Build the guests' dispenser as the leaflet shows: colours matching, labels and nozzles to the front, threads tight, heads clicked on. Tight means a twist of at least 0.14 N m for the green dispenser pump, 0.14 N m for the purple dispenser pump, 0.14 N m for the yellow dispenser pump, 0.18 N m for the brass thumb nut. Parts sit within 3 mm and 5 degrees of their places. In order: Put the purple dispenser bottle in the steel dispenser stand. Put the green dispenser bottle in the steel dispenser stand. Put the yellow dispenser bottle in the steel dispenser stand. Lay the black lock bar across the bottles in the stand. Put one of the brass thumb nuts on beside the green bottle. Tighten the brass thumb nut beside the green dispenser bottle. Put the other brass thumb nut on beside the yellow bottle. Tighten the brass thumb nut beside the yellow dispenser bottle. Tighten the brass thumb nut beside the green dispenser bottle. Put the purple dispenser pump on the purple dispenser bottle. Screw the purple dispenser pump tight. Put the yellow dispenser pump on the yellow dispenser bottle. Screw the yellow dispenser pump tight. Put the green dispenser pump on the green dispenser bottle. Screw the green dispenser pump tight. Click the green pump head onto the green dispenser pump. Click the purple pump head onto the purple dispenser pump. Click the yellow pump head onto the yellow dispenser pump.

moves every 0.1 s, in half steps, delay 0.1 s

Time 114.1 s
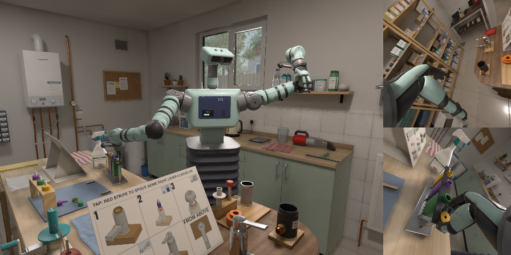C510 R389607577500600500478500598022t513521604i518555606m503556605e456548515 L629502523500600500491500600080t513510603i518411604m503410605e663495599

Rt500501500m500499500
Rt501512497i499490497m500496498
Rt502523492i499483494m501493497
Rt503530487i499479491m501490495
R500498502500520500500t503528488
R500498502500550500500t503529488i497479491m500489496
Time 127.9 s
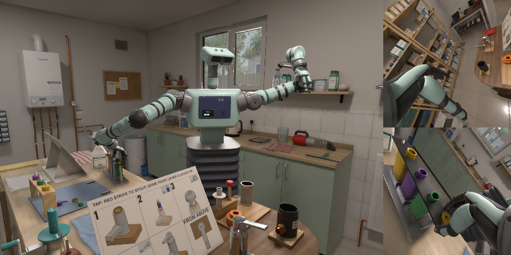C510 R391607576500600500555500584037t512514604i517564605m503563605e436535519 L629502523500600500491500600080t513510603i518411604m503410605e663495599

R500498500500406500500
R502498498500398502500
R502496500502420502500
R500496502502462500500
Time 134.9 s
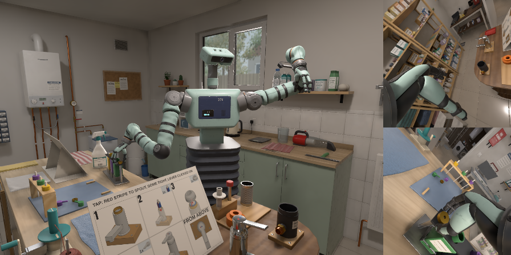C510 R392607575499600500431500428034t512516604i518562605m503563605e457582548 L629502523500600500491500600080t513510603i518411604m503410605e663495599

hold
hold
hold
hold
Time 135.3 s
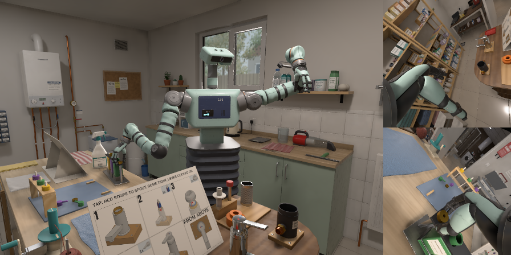C510 R392607576500600500437500422034t512516604i518562605m503563605e455583549 L629502523500600500491500600080t513510603i518411604m503410605e663495599

Rt500504500i500495500m500496500
hold
R498498500i500495500m500495500
Rt500503500i500495500m500496500
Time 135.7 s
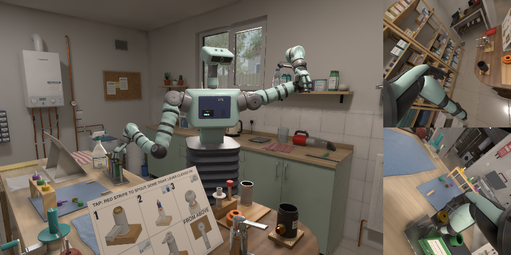C510 R392607575500600500437500422029t512518604i518559605m503560605e455583549 L629502523500600500491500600080t513510603i518411604m503410605e663495599

Rt500503500i500495500m500496500
Rt500503500i500497500m500496500
Rt500499500i500500499m500496500
Rm500495500
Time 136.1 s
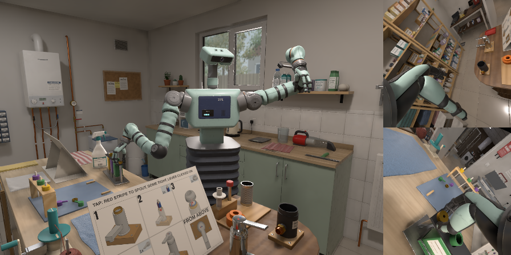C510 R392607575500600500437500422023t512520604i518556606m503555605e455583549 L629502523500600500491500600080t513510603i518411604m503410605e663495599

Rm500495500
Ri500501500m500495500
Rt501506499i500497499m500499499
Rt501514497i500492498m500497498
Rt501514497
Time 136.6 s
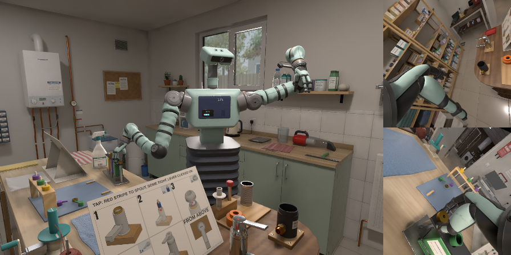C510 R392607575500600500437500422022t512520604i518556605m503551606e455583549 L629502523500600500491500600080t513510603i518411604m503410605e663495599

Rt501514497i499492498m501495498
R500498500498512500500t502516495i499490497m501494497
R500498498498532500500t503519494i499488496m501493497
R500498498500548500500
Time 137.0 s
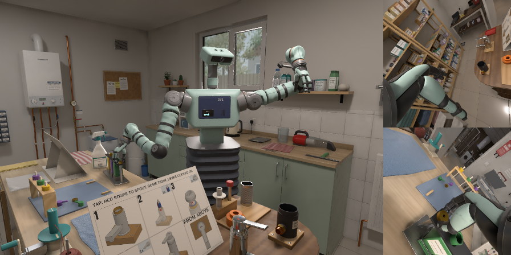C510 R392607575500600500434500424018t512522604i518555605m504551605e456583549 L629502523500600500491500600080t513510603i518411604m503410605e663495599

R500498498500554500500t504522493i499487496m500492497
R500498498500544500500t505525491i499486495m500491496
R500498498502522502500t508528489i499485494m500490495
Ri499484494
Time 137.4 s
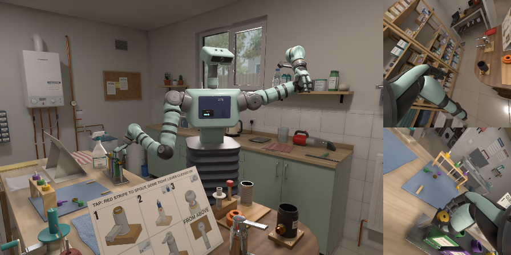C510 R392607575500600499412500452017t508523604i517554604m503551605e465583547 L629502523500600500491500600080t513510603i518411604m503410605e663495599

Rt510527489
hold
R498496500500512500500
R498496498500534500500
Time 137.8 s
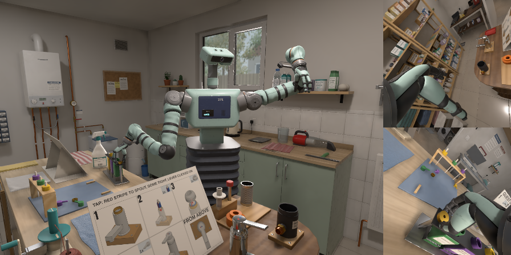C510 R392607575500600500411500454016t508523604i517554604m503551604e466583546 L629502523500600500491500600080t513510603i518411604m503410605e663495599

R500498498500548500500t511527489m500492497e527482467
R500498498500552500500
R500496496500540500500
R499496492500520500500t513525489i500483493m501496498
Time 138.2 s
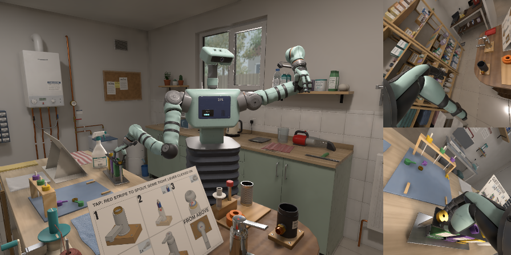C510 R392607576500600500401500484013t507525603i516554604m503548603e470580541 L629502523500600500491500600080t513510603i518411604m503410605e663495599

hold
hold
Rt511518494i501487495m500498499
Rt504507499i501495499m500499500
Rt500499500i500501500m499500500
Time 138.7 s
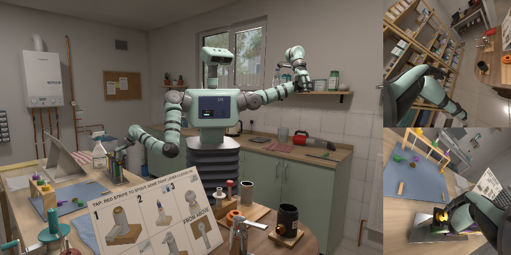C510 R392607576500600500400500492012t507526603i516554604m504548603e472579540 L629502524500600500491500600080t513510603i518411604m503410605e663495599

Rt500499500i499501500m500501500
Rt501499500i499502500m500502500
Rt502499500i499502500m500502500
Rt503495500i500506500m500507500
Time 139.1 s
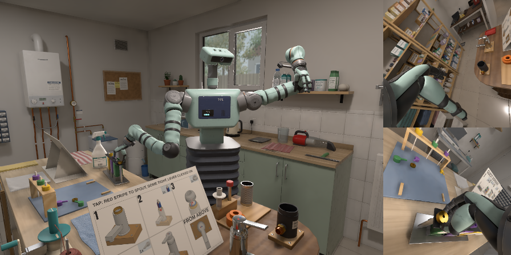C510 R392607576500600500400500492017t505523603i516556605m503550604e472579539 L629502523500600500491500600080t513510603i518411604m503410605e663495599

Rt506493500i501507500m501512500
Rt508493501m501513500
Rt506497501i501501501m501507501
R500498500500492500500t503500501m500502501
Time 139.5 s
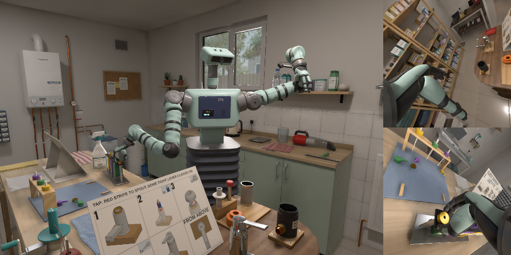C510 R392607575500600500400500492032t510517603i517562605m503561604e472579539 L630502523500600500491500600080t513510603i518411604m503410605e663495599

R500498500500454500500m500499501
R500500500500414500500t500501500i501500500
R500500502498398500500
R500498502498400498500e413504531
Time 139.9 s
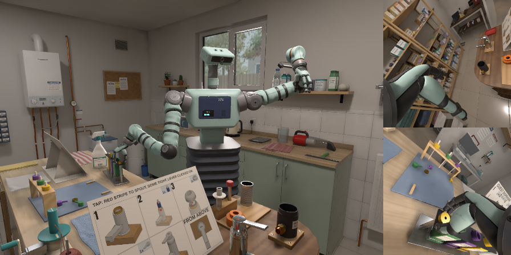C510 R392607574500600501409500459033t513516604i517562606m504563605e467582545 L630502523500600500491500600080t513510603i518411604m503410605e663495599

R496498504500436500500
R496498502500478500500
hold
hold
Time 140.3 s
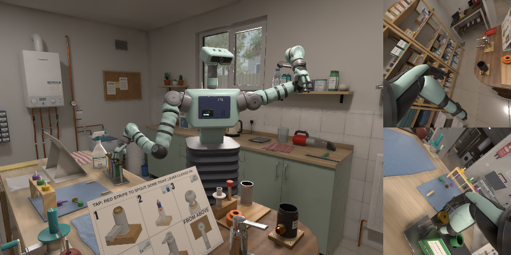C510 R392607575500600500438500422033t513516604i518562605m504562605e456583549 L629502523500600500491500600080t513510603i518411604m503410605e663495599

hold
hold
R500498502t500504500i500495500m500495500
hold
